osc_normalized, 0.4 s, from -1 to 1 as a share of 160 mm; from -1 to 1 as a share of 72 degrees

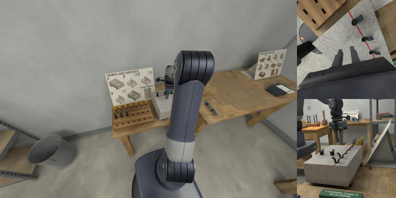R 504 -157 138, 1 0 -100, 94 -33 1, 26. Base. Camera 17 131 699, 65 -18 -74, -27 -96 0

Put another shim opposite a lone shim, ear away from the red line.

[-0.001, 0.653, -0.027, -0.002, 0.007, -0.303, 0.54, 0.000, 0.000, 0.000]
